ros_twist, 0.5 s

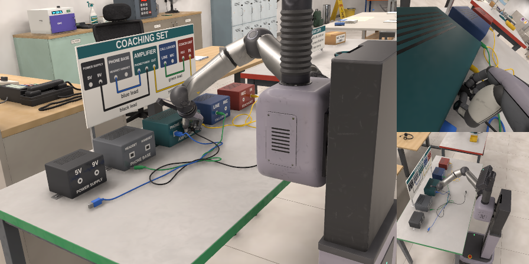R 567 -286 25, 25 -1 -97, -5 -100 0, 0, tips 15 36 85, 16 44 94, 4 32 55, -8 34 52. Base. Camera -312 862 546, 56 -76 -34, -82 -57 -6

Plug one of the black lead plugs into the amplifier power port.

twist: {linear: {x: 0.002, y: -0.002, z: -0.001}, angular: {x: 0.00, y: 0.00, z: 0.00}}
gripper: {position: 0.007}
thumb: {thumb_x: -0.003, thumb_y: -0.037, thumb_z: 0.016}
index: {index_x: -0.005, index_y: 0.041, index_z: 0.007}
middle: {middle_x: 0.001, middle_y: 0.002, middle_z: 0.006}
ring: {ring_x: 0.000, ring_y: 0.000, ring_z: 0.004}
cmd_vel: {linear: {x: 0.000, y: 0.000}, angular: {z: -0.002}}
